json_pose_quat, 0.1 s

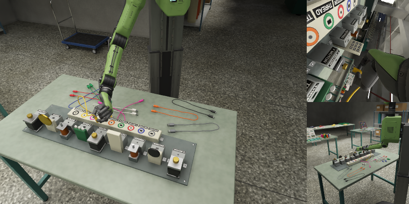R 581 -488 157, 61 -73 -31, 77 64 2, 1, tips 17 35 106, 18 57 108, 6 45 63, -10 44 56. Base. Camera 1224 -315 796, -74 12 -66, 17 99 -1
{"arm": {"position": [0.581, -0.488, 0.157], "rotation": [0.534, 0.348, 0.731, -0.243], "gripper": 0.001, "thumb": [0.017, 0.035, 0.106], "index": [0.018, 0.057, 0.108], "middle": [0.006, 0.045, 0.063], "ring": [-0.010, 0.044, 0.056]}, "base": [0.000, 0.000, 0.000]}

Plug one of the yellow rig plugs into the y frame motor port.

{"arm": {"position": [0.583, -0.488, 0.146], "rotation": [0.505, 0.373, 0.739, -0.244], "gripper": 0.000, "thumb": [0.019, 0.051, 0.098], "index": [0.022, 0.042, 0.099], "middle": [0.006, 0.044, 0.063]}}
